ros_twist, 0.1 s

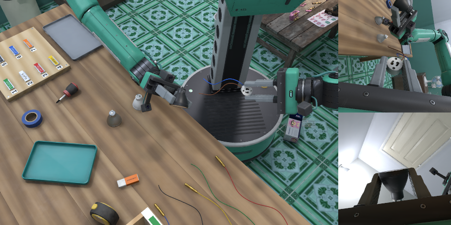R 550 -351 220, 85 42 33, -13 76 -64, 49. L 532 -159 218, -37 -88 -31, -57 -5 82, 27. Camera 1071 -414 887, -59 4 -81, 9 100 -2

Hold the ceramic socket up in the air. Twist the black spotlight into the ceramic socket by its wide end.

right_twist: {linear: {x: 0.105, y: 0.210, z: 0.049}, angular: {x: -0.31, y: -0.50, z: 0.15}}
right_gripper: {position: 0.039}
left_twist: {linear: {x: 0.028, y: 0.068, z: 0.056}, angular: {x: 0.00, y: 0.63, z: -0.15}}
left_gripper: {position: 0.017}
